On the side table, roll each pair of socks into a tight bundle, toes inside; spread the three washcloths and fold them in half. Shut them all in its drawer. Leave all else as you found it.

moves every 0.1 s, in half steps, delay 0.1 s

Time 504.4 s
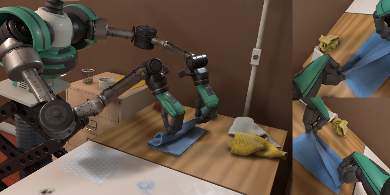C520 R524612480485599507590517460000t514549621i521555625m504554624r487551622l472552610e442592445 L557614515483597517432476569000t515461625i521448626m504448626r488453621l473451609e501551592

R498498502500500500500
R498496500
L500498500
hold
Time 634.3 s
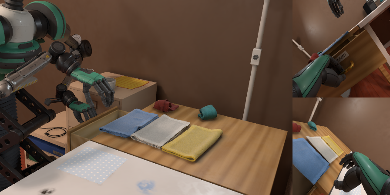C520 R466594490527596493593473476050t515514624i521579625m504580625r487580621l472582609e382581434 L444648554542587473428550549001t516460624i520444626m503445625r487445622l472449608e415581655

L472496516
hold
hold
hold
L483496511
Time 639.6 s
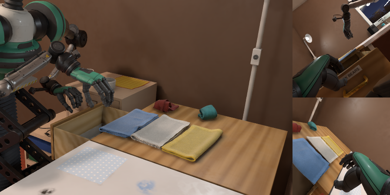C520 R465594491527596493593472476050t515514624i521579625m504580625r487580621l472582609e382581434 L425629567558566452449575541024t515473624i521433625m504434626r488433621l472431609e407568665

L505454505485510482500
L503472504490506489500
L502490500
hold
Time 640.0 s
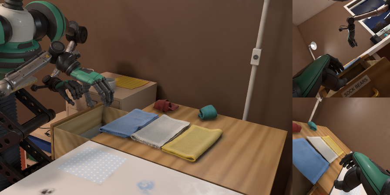C520 R465594491527596493593472476050t515514624i521579625m504580625r487580621l472582609e382581434 L426621568562555444459584537024t515473624i521433625m504434626r488433621l472431609e408563667

hold
R495502509499500496500t500501500r500499500l500499500 L521484495497502496500t500501500i500499500m500499500l500499500
R492506515499500492500t500502500i500498500m500498500r500498500l500498500 L541470488495504495500t500502500m500498500r500498500l500498500
R491508520499500490500t500506500m500499500 L551464486495506495500
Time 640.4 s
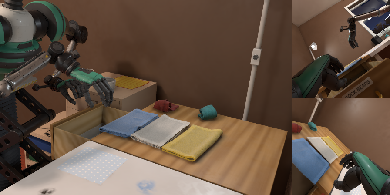C520 R465595492529595493592470477049t515515624i521579625m504579625r487579622l472581609e381582434 L431618566562552442462585536026t515474624i521433625m504433626r488432621l472431609e408561667

R489508522497500490500t500502500m500498500r500498500 L553466486t500502500i500498501m500497500r500498500l500497500
R485516533495500482500t500503500i500498500r500498500l500498500 L564476482502502502500t500502500i500498500r500498500
R480526545494500473500t501508499i500495500m500497500r500497500l500497500 L576488479505502505500t500502500i500498500m500498500
R477530552493500469500t500499500i501500500m500499500 L580494480507500507500t500502500i500498500m500498500r500498500l500498500
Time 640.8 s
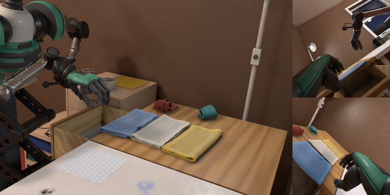C520 R462598499542590489587457478041t515520624i521576625m504577625r487576622l472579609e380587437 L444613562560553441462585537031t515476624i521431625m504430626r488430621l472428609e410557667

R477532552493500469500t500505500i500497500m500498500r500497500l500497500 L582496480507500507500t500502500i500498500r500498500
R484540553494500471500t499498500m500498500 L581502476507500509500i500498500
R489550550494500473500t500503500m500499500r500498500l500498500e497536533 L579510474509498509500t500502500m500499500r500499500l500499500
R491552550494500475500t501509498i500495499m500497499e501532534 L579516472509498509500
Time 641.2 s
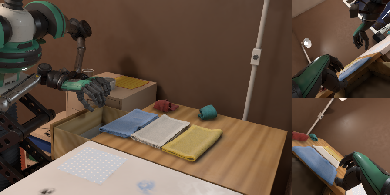C520 R459607510560578485576438480037t515522624i521573625m504575625r487574622l472576609e378595444 L462613557557560444457580542035t515478624i521428625m504429626r488428621l472426609e414560666

R495550547492498477500t500501500i500499500m500499500 L577518472509500507500
R504544528495496482500t500497500m500498500 L561518477507500505500e529524479
R515536504499494490500t499494501 L545522479505500503500
R519530493499494496500 L539524480
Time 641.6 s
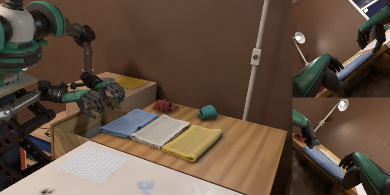C520 R461616516570569484568428484035t515522624i521572625m504573625r487573622l472575609e378599448 L475618552554565447453576546036t515479624i521428625m504428626r488428621l472426609e420565661

R521530491499494496500 L537524480502502502500
R521532491499494496500 L537522480502502502500
R519528493499494496500 L534520481502502502500
R512516496 L521512489
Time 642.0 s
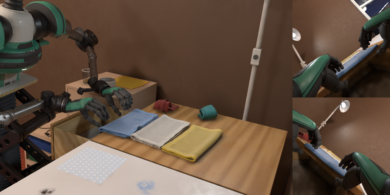C520 R465622514573567486566426488036t515521624i521572625m504572625r487573622l472575609e377598447 L483623548552567447453575547036t515479624i521428625m504428626r488428621l472426609e424571657

L508504497
R500500500
hold
hold
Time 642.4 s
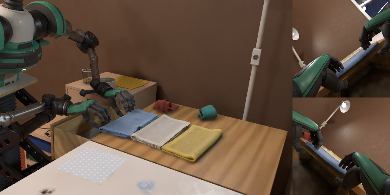C520 R466623514573567487566426488036t515521624i521572625m504572625r487573622l472575609e377598447 L484623547552567447453575547036t515479624i521428625m504428626r488428621l472426609e424572656

R507498495 L507500495
R515498492 L515498492
R519498489 L519498489
R519498489e509490495 L519498489
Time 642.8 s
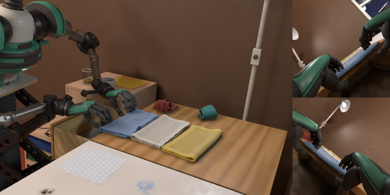C520 R468623513573567487566426488036t515521624i521572625m504572625r487573622l472575609e378598447 L487623546552567447453574547036t515479624i521428625m504428626r488428621l472426609e425573655

R518498487 L517498489
R519498489 L517498489
R511500492
hold
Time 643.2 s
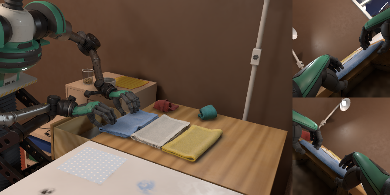C520 R472623511573567487566426488036t515521624i521572625m504572625r487573622l472575609e379596446 L490623544552567447453574548036t515479624i521428625m504428626r488428621l472426609e427574653

hold
Rt500503500i500498500m500498500r500498500l501497500 Lt500498500i500502500m500502500r500502500l500502500
Rt500505499m500499500 L500500500t501495499m500502499
R500498500t500502500m500499500l500499500 L502498500t500498500
Rt500505499i500498500m500499500r500499500l500499500
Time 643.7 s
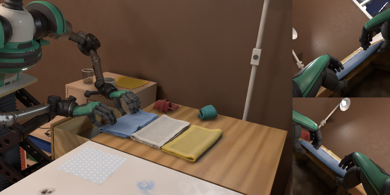C520 R472623510573567487566426488031t515525624i521570625m504571625r487571622l473573609e379596446 L490623544552567447453574547031t515476624i521430625m504430625r488429621l472427609e427574653

Rt501511498i500494499m500497500r500495500l500495500
R500500500t500501500i500499500m500500501r500497500l500497500 Lt500498500i500503500m500502500r500502500l500502500
Rt500505499i500497499m500498499r500495500l500495500 Lt500497499i500502499m500500501
R502498500t500496501i500501500m500499500r500499500l500499500 Lt501490498i500505499m500502500r500502500
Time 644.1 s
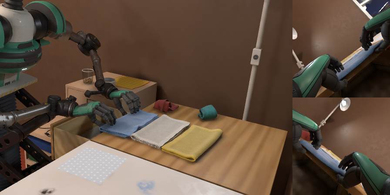C520 R472623510573567487566426488024t515530623i521567625m504570625r487567622l472569609e379596446 L490623544552567447453574547029t515475624i521432625m504431625r488431621l472429609e427574653

Rt500505499i500497499m500498499r500496500l500497500 Lt500499500i500501500m500499500r500503500l500503500
Rt501510497i500495499m500497499l500498500 Lt500493499i500504500m500502499r500505500l500505500
Rt500498501i500502501m500500501r501500500l500500499 Lt501488497i500507499m500504499r500505500l500505500
Ri500502501m500499501r500502500l500501500 Lt501484495i500509498m500506499
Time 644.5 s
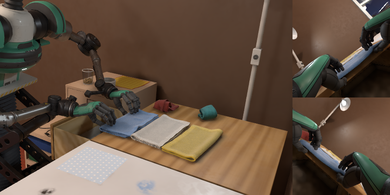C520 R472623510573567487566426488014t516536622i521563624m504567624r487564622l472566609e379596446 L490623544552567447453574547020t515469623i521435625m504432625r488435621l472433609e427574653

Rt500496502m500501501r500499500l500499500 L502498498t501486496i499508498m500506499r500503500l500503500
Rt500508498i500496499m500498499l500497500 Li499507498m500505499r500503500l500504500
R500498500t500501500i500499500m500498500r500498500l500498500 Lt500493498m500504499r500503500
Rt499500500i500501500m500499500r500498500l500498500 L500498500i500508498r500503500l500503500
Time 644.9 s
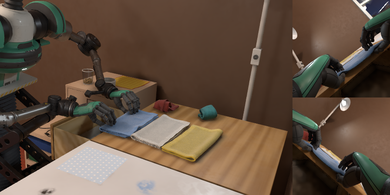C520 R472623510573567487566426488016t515534623i521564624m504567625r488563622l472565609e379596446 L490623544552567447453575547004t517457620i520440624m504438624r488439621l472437609e427574653

Rt500505499i500498500m500498500 Lt500495499m500503500r500503500l500502500
Rt502515495i500493498m500496498 Lt500498500i500506499m500502500l500502500
Rt502518494i500491497m500495498r500499500l500499500 Lt499500500i500504499r500502500l500502500
Rt499492503i500501501m500499501r500501500l500501500 Lt499502501i500504499m500501500r500502500l500502500
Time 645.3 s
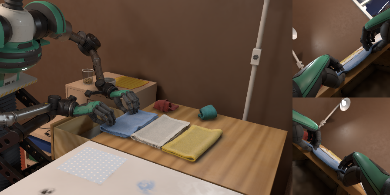C520 R472622510573567487566426488005t516542621i521561624m504563624r488562622l472564609e379596446 L490622544552567447453575547004t517458621i521440625m504439624r488442622l473440609e427574653

Rt499495502i500501501m500501501r500498500l500498500 Lt499504501i500503499
Rt500503499i500496499m500499500 Lt499502501
R502498500t502517493i499491497m500495498r500497500l500497500 Lt500496499i500505499m500502500
Lt501491497i500506498m500503499r500501500
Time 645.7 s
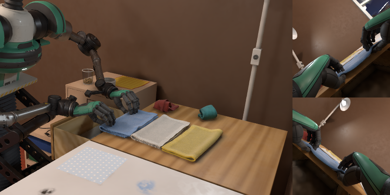C520 R472622510573567487566426488005t516541622i521560624m504562624r488560622l472562609e379596446 L490622544552567447453575547007t516462623i521441624m504440624r488443622l473442609e427574653

Rt501511496 Lt501486495i500509497m500504499l500501500
Ri500493498r500499500l500499500 Lt501486495m500505499r500502500
Rt502511496 L500500500i499509497
Ri500492498m500497500r500499500l500499500 Lt501487495i499510497l500501500
Rr500499500 Lt501486495i499511497m501505498r500502500l500502500
Rt501511495i500491497r500499500l500499500 Lt501486494
Rt501512495i500491497m500497499r500498500l500498500 Lt501485494i499511496r500502500
R498494500 L500496500i500512496m500506498r500502499l500501500
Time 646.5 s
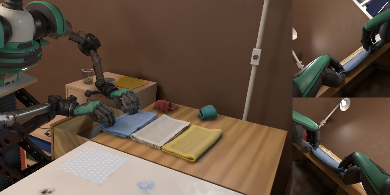C520 R472622510573567487566426488001t516543622i521560624m504559624r488558622l472560609e380596446 L490622544552567447453575547003t516459622i521442625m504441625r488445622l473444609e427574653

R496486503500500502500 L496488503502500502500
R494482503 L495480505503500504500
R493478505500500502500 L495478505t501484494r500501500l500501500
R493478505501500504500 L494478503502500502500r500501500
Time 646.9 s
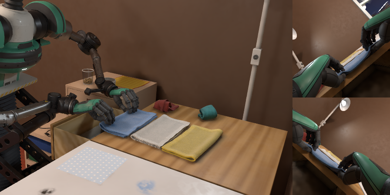C520 R472620511572568487567426488001t516544622i521560624m504558624r488556622l472558609e380596445 L490620544551568448452573548002t517459623i522443625m504443625r488447621l473445609e427572654

R495478505t501513495 L495478505
R493478505501500504500i499490497 L495476507503500504500t500484493i498513495m500506497r500501500l500501500
R491478509501500508500m501497499e510494499 L493476509505500505500
R490476512501500508500r500499500e512494500 L490476512507500505500m501506498
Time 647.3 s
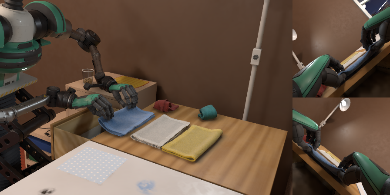C520 R470615512570570487569429487000t516544622i521560625m504558624r488556622l472558609e381595445 L489615546550570449450571550001t517459623i521442626m503443625r488448621l473446609e426567657

R490476512501500508500m500496499l501499500e510498502 L488478512507500505500
R488478512501500510500t501513494 L487478510507500507500
R489478510501500510500 L489476510507500507500
R489476510501500510500t501514494i500489497 L490476512507500507500t501483493r500501500
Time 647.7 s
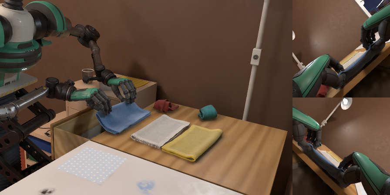C520 R467610515565575488574434486000t516544622i521560625m504558624r488555622l473557609e382595446 L486610548547575453447566553001t516459623i521442626m504443625r488448621l473446609e425562660

R490476512501500510500 L490476512507500507500
R488482512501500508500 L488482512505500505500
R488490512501500506500m501496498r500499500l500499500 L488490512505500505500
R486496514501500508500i499489496 L488498512505500505500
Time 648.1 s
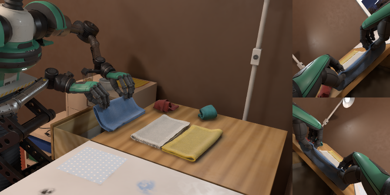C520 R465606517560579489578439486000t516543622i522559625m504557624r488555622l473557609e384596448 L483607551543579457444561556001t516459623i521442626m504443625r488449621l473446609e423557662

R486498514501500508500 L486498512505500505500
R488500512501500506500 L486500514505500505500
R488500512501500506500t501515494 L488498512505500505500
R486498512501500508500 L488498512505500505500
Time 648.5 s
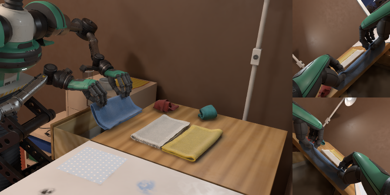C520 R462606520556582490581443485000t516543622i522559625m504557624r488554622l473556609e385597450 L481606553540582459442557558001t516459623i521442626m504443625r488449621l473446609e421555663

R486498512501500508500 L488498514505500505500
R490506512501500506500 L490506512505502505500
R495518507501500504500e502502502 L495518505505500503500
R498526502501500504500 L498528502505500503500
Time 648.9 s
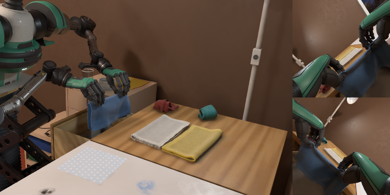C520 R459607523552585491584447485000t516543623i522559625m504557624r488554622l473556609e386598452 L478607556537585462440553561001t516459623i521442626m504443625r488449621l473446609e419553665

R500530500501500506500 L498530500505500503500
R500530500501500506500 L498528500503500504500
R498528500501500504500 L498528502503500504500
R498528502501500504500 L498528500505500503500
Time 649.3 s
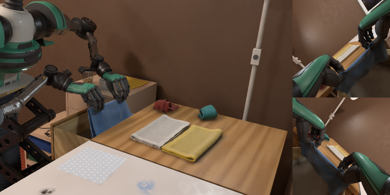C520 R459614523549587491586451485000t516543623i522559625m504557624r488554622l473556609e384599452 L478614556535587465439549562001t516459623i521442626m504443625r488449621l473446609e420555664

R500528502501500504500 L498530500
R500522500503500504500 L500524502502500502500
hold
hold
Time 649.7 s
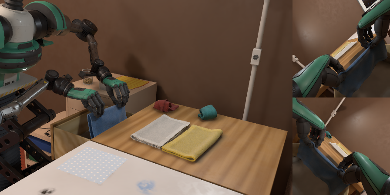C520 R459619523546588492587453484000t516543623i522559625m504557624r488554622l473556609e383600452 L477619557533588466438547563001t516459623i521442626m504443625r488449621l473446609e421557663

hold
hold
R500500500
hold
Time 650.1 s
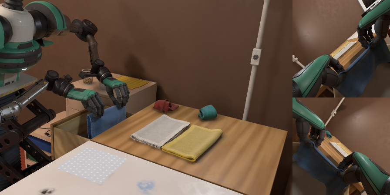C520 R459619523546588492587453484000t516543623i522559625m504557624r488554622l473556609e383600452 L477619557533588466438547563001t516459623i521442626m504443625r488449621l473446609e421557663

hold
hold
hold
hold
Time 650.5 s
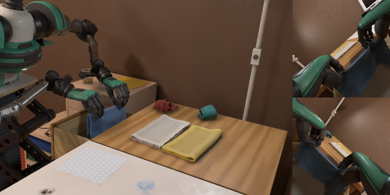C520 R459619523546588492587453484000t516543623i522559625m504557624r488554622l473556609e383600452 L477619557533588466438547563001t516459623i521442626m504443625r488449621l473446609e421557663

hold
hold
hold
hold
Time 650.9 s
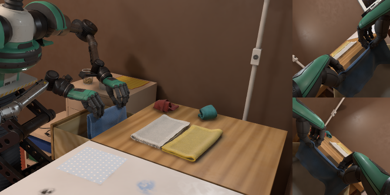C520 R459619523546588492587453484000t516543623i522559625m504557624r488554622l473556609e383600452 L477619557533588466438547563001t516459623i521442626m504443625r488449621l473446609e421557663

hold
hold
hold
hold
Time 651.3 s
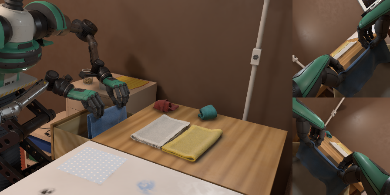C520 R459619523546588492587453484000t516543623i522559625m504557624r488554622l473556609e383600452 L477619557533588466438547563001t516459623i521442626m504443625r488449621l473446609e421557663

hold
hold
hold
hold
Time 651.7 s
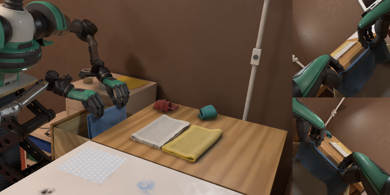C520 R459619523546588492587453484000t516543623i522559625m504557624r488554622l473556609e383600452 L477619557533588466438547563001t516459623i521442626m504443625r488449621l473446609e421557663

hold
hold
hold
hold
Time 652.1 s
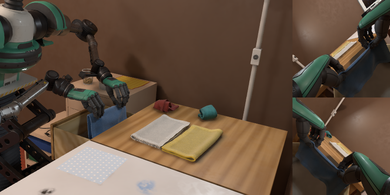C520 R459619523546588492587453484000t516543623i522559625m504557624r488554622l473556609e383600452 L477619557533588466438547563001t516459623i521442626m504443625r488449621l473446609e421557663

hold
hold
hold
hold
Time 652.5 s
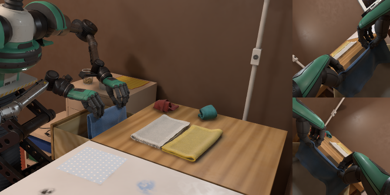C520 R459619523546588492587453484000t516543623i522559625m504557624r488554622l473556609e383600452 L477619557533588466438547563001t516459623i521442626m504443625r488449621l473446609e421557663

hold
hold
hold
R508512497498500498500 L507514495
